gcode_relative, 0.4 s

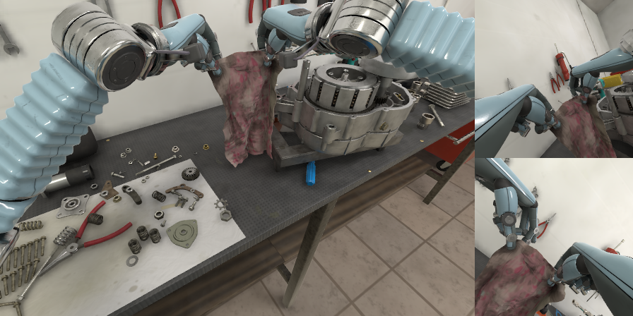R 604 -253 1175, 37 -4 -93, 92 12 37, 0, tips 17 83 125, 18 95 128, 7 70 80, -10 65 58, -22 62 51. L 591 -140 1176, 16 -47 -87, -83 41 -37, 0, tips 17 -82 125, 17 -97 128, 5 -58 81, -6 -156 122, -21 -61 52. Head -19 41. Camera 126 -27 1357, 71 -24 -66, -32 -95 0

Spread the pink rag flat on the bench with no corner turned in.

T1 G91 G1 X83.2 Y5.4 Z22.1 A1.3 B-6.0 C-1.2 S0.0
T2 G91 G1 X81.5 Y6.0 Z21.3 A-0.1 B-6.7 C7.6 S0.0
